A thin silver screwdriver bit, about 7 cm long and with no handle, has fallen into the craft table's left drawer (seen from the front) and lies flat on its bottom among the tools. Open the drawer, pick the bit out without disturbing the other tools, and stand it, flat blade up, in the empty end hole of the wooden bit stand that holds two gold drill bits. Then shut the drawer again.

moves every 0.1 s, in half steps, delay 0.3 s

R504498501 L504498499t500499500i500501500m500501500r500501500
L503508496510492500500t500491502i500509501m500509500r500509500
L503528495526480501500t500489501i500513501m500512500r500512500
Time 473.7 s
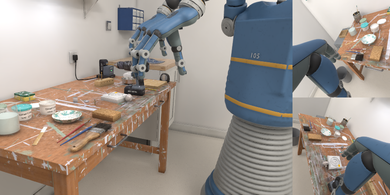C516 R506528575500600500410500457154t526483696i537667699m507668700r478668694e609385583 L515533451500600500590500543154t527517696i537333699m507332700r478331694e629398486

R502496498 L504548493540468502500t500484501i500514500m500512500r500512500
L504560489548460504500t500488500i500512500m500512500r500512500
L504566489552458504500t500488500i500512500m500512500r500512500
L506564489554458505500t500488500i500513500m500512500r500512500
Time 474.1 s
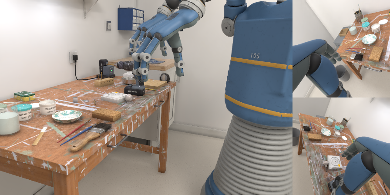C516 R506528576500600500410500457154t526483696i537667699m507668700r478668694e609385583 L515537451500600510587495550133t527505698i537347700m507344699r478343694e628399479

L506564491554458505500t500488500i500512500m500512500r500512500
L508566491555456503500t500489500i500512500m500512500r500512500
L508568491553456502500t500490500i500512500m500512500r500512500
L507568493553456502500t500491500i500512500m500512500r500512500
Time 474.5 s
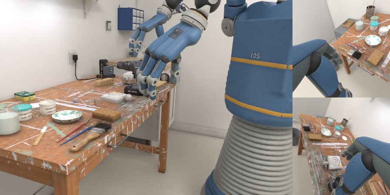C516 R506528575500600500410500457154t526483696i537667699m507668700r478668694e609385583 L515547451493593537574479565101t527489698i537364700m507360700r478359694e626406461

L507568493552458504500t500491500i500512500m500512500r500512500
L509570496552456504500t500491500i500512500m500512500r500512500
L509570498552456504500t500491500i500512500m500512500r500512500
L506570499553456502500t500491500i500512500m500512500r500512500
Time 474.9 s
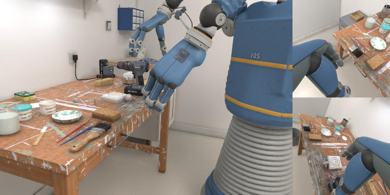C516 R506528575500600500410500457154t526483696i537667699m507668700r478668694e609385583 L515558452481578559557460571074t527477698i537379700m507375700r478375694e627416442

L506572501553458502500t500490500i500510500m500512500r500512500
L504572501553458502500t500490500i500505500m500505500r500505500
L503576505555456503500t500489500i500503500m500505500r500505500
L501580504554456505500t500498499i500503499m500502499r500503500
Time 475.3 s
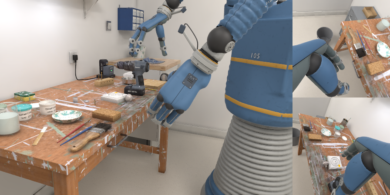C516 R506528575500600500410500457154t526483696i537667699m507668700r478668694e609385583 L515568452464559573541440569047t527465698i537394700m507391700r478391694e630431423

L500584508552456504500t500489497i500508498m500506499
L498584508550456504500t500499500i500501500m500501500
L498580510551458502500t500489498i500503499m500502499
L496576509549460502500t499502501i500496501m500499500
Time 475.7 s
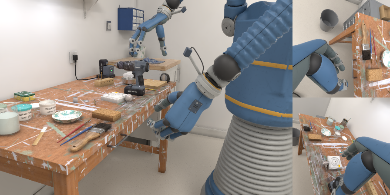C516 R506528575500600500410500457154t526483696i537667699m507668700r478668694e609385583 L513582454444533576526420554028t527453697i537401698m507397699r478396694e636454406

L496572511544462503500t500498500i500501500m500501500
L496568511542464502500t501493498i500504499m500503499
L495566513540466502500t500500501i500499500m500499500
L493564513540466504500t499504501i500496501m500499501e545664499
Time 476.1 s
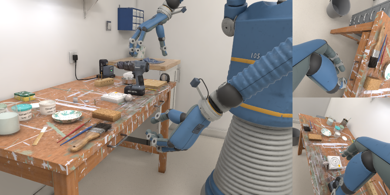C516 R506528575500600500410500457154t526483696i537667699m507668700r478668694e609385583 L511593455429514569517408536026t527451697i537400699m507398699r478396694e644481396

L493562513540466504500t499506502e543664511
L493562515540466504500e547664520
L493564517542466502500e545666531
L493562517540466502500e545660542
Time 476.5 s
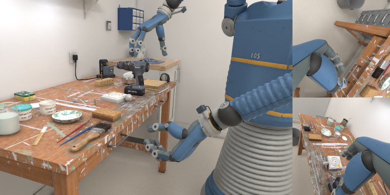C516 R506528575500600500410500457154t526483696i537667699m507668700r478668694e609385583 L509602456417500556513403518029t526453698i537398699m507397699r478396694e652505394

L493558517538468502500e539646547
L497542514528476502500e527606540
hold
hold
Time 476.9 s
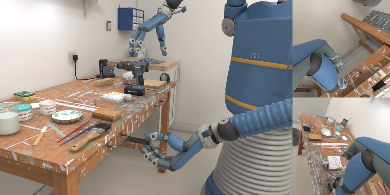C516 R506528575500600500410500457154t526483696i537667699m507668700r478668694e609385583 L507611457410490542512401501029t526453698i537398699m507397699r478396694e659529399

hold
hold
hold
hold
